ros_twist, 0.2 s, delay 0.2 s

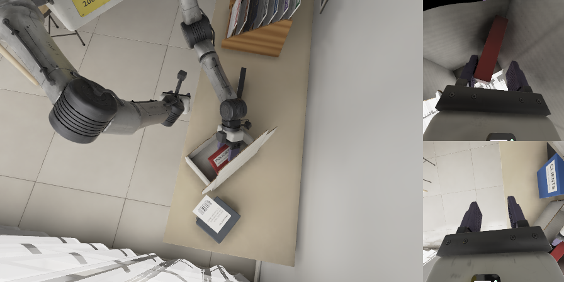R 334 16 964, -42 52 -75, 77 63 0, 52. L 582 31 855, 47 -54 -70, 82 -2 57, 56. Camera 759 -246 1891, -23 24 -94, 67 74 3

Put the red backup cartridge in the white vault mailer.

right_twist: {linear: {x: 0.000, y: 0.000, z: 0.000}, angular: {x: 0.00, y: 0.00, z: 0.00}}
right_gripper: {position: 0.052}
left_twist: {linear: {x: -0.006, y: -0.002, z: -0.021}, angular: {x: 0.00, y: 0.22, z: 0.00}}
left_gripper: {position: 0.075}
